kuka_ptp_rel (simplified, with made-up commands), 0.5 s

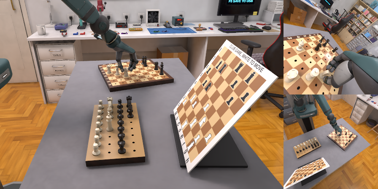R joints -28 36 101 6 0, 594 300 908, 0 0 -100, 89 47 0, 23, tips 15 28 124, 24 66 125, 6 66 125. Torso joints 615. Camera 675 -660 1274, -1 89 -46, 100 1 0

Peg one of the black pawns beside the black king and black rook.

PTP_REL {A1 3.26, A2 -7.68, A3 3.09, A4 4.53, A5 0.08}
GRIP(14.8)
SET_thumb({thumb_x 0.0, thumb_y 3.9, thumb_z 0.0})
SET_index({index_x 0.0, index_y -3.8, index_z 0.1})
SET_middle({middle_x 0.0, middle_y -4.9, middle_z 0.0})
